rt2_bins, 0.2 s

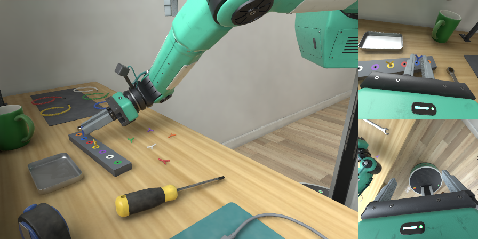R 577 26 309, 0 0 -100, 0 -100 0, 110. L 742 364 44, 77 53 -37, 57 -82 1, 17. Camera 417 891 286, 16 -91 -37, -99 -16 -4

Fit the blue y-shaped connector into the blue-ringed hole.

0 128 128 128 128 128 128 0 128 128 126 128 128 128 225
